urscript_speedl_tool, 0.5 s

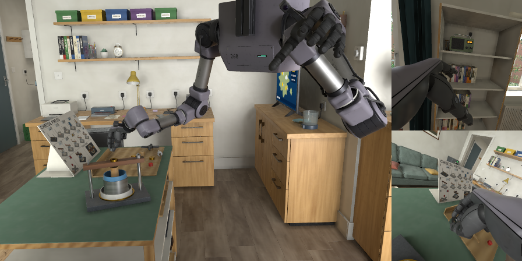R -382 417 1411, -34 94 4, -57 -24 79, 13, tips 15 33 124, 22 61 125, 5 60 125, -12 43 56, -28 40 50. L 161 9 583, -66 59 -46, -24 42 87, 96, tips 15 12 123, 26 -105 124, 5 -106 125, -16 -106 122, -40 -102 103. Base. Camera 607, -1 24 97, 100 2 0

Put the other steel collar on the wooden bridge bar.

speedl(in_tool([0.194, -0.123, -0.043, 0.30, -0.23, -0.19]), a=5) # right
rq_move(254) # right
set_thumb([0.000, 0.000, 0.000]) # right
set_index([0.000, 0.000, 0.000]) # right
set_middle([0.000, 0.000, 0.000]) # right
set_ring([0.000, 0.000, 0.000]) # right
set_little([0.000, 0.000, 0.000]) # right
speedl(in_tool([0.000, 0.000, 0.000, 0.00, 0.00, 0.00]), a=5) # left
rq_move(0) # left
set_thumb([0.000, 0.000, 0.000]) # left
set_index([0.000, 0.000, 0.000]) # left
set_middle([0.000, 0.000, 0.000]) # left
set_ring([0.000, 0.000, 0.000]) # left
set_little([0.000, 0.000, 0.000]) # left
set_base([0.000, 0.000, 0.000])
